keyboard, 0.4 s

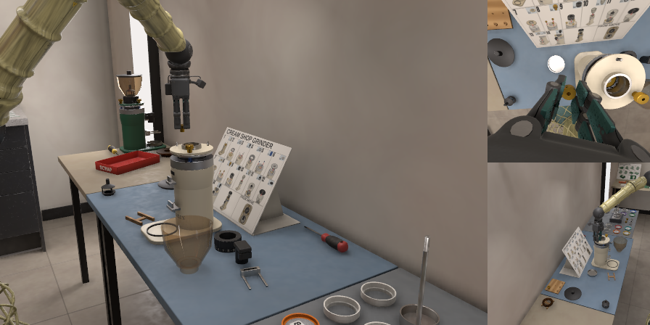R -208 262 1443, -1 100 1, 15 1 -99, 21. Base. Camera 594, 0 27 96, 100 1 0

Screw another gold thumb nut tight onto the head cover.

> a4 r1 s9 k1 q1 j1 x21
